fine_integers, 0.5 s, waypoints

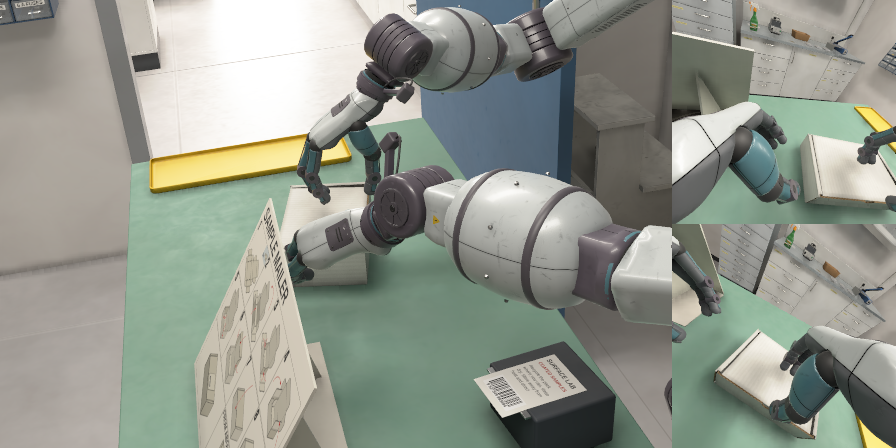R 651 -279 980, -5 2 -100, 98 -20 -6, 57, tips 22 19 153, 30 96 154, 6 97 154. L 715 -93 975, -14 -69 -71, -99 3 16, 69, tips 21 -13 153, 30 -102 155, 6 -103 154. Base. Camera 893 1017 1675, -14 -85 -50, -97 22 -9
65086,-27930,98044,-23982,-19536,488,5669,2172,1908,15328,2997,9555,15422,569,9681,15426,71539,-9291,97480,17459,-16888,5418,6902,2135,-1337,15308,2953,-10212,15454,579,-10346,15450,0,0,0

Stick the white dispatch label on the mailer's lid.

66077,-27660,99094,-20037,-23709,121,1889,2178,3866,15336,2996,7546,15457,570,7622,15432,69634,-7657,98688,17671,-18156,4951,4156,2145,-2472,15312,2949,-8687,15459,582,-8753,15454,-10,-9,1
